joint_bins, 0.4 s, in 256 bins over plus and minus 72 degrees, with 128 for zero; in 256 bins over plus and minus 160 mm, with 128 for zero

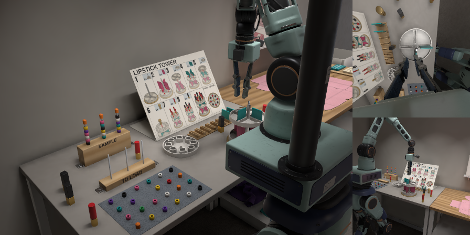R joints -3 24 -43 121 24 44 23, 363 -220 952, 0 1 -100, -98 -21 0, 20. Torso joints 369. Base. Camera -368 711 1408, 69 -58 -43, -65 -76 -3

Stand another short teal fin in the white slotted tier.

141 137 140 113 129 133 100 37 128 128 128 128
